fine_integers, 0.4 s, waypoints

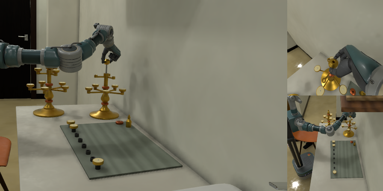R 701 -270 317, 12 49 -86, 97 -23 0, 20, tips 15 21 124, 16 67 126, 6 45 63, -10 43 56, -22 42 51. Base. Camera -601 -1403 495, 81 55 -20, 57 -82 7
70074,-26978,31658,-21580,-17162,-5868,2007,1548,2099,12436,1590,6725,12554,611,4487,6252,-996,4295,5582,-2205,4192,5101,0,0,0

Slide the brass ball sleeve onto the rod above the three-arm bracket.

70130,-26946,28961,-21580,-17161,-5864,463,1707,4258,11920,1870,4499,11829,612,4495,6253,-1009,4270,5586,-2170,4199,5118,2,7,2
